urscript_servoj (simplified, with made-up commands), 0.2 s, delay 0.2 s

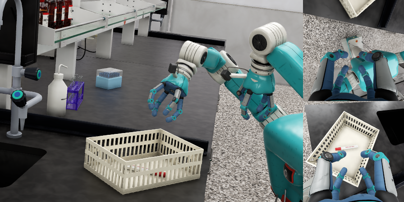R joints 146 33 -96 58 119 -62 137, 644 46 163, 49 40 -77, 24 -92 -32, 50, tips 0 -32 124, 32 0 123, 0 32 123, -33 0 124. L joints 144 71 -76 76 -40 115 0, 441 228 227, -12 -31 -94, 55 -81 20, 40, tips 0 26 123, 26 0 123, 0 -27 123, -27 0 123. Torso joints 103. Camera 1018 1421 543, -24 -94 -24, -97 21 11
right: servoj([2.5503, 0.5846, -1.6685, 1.0040, 2.0790, -1.0901, 2.3925])
right: rq_move(153)
right: set_thumb([0.000, -0.032, 0.124])
right: set_index([0.032, 0.000, 0.123])
right: set_middle([0.000, 0.032, 0.123])
right: set_ring([-0.033, 0.000, 0.124])
left: servoj([2.5141, 1.2323, -1.3243, 1.3213, -0.6995, 2.0092, -0.0016])
left: rq_move(175)
left: set_thumb([0.000, 0.026, 0.123])
left: set_index([0.026, 0.000, 0.123])
left: set_middle([0.000, -0.027, 0.123])
left: set_ring([-0.027, 0.000, 0.123])
set_torso([0.103])

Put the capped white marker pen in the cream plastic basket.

right: servoj([2.5942, 0.6765, -1.6541, 1.1193, 2.0781, -1.1194, 2.4335])
right: rq_move(154)
right: set_thumb([0.000, -0.032, 0.123])
right: set_ring([-0.032, 0.000, 0.123])
